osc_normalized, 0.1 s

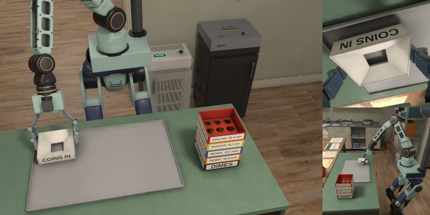R 501 -260 29, 46 0 -89, 0 100 1, 119. Base. Camera 1360 -93 864, -75 18 -64, 23 97 1

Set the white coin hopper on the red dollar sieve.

[0.000, 0.000, 0.064, 0.000, 0.000, 0.000, -0.51, 0.000, 0.000, 0.000]
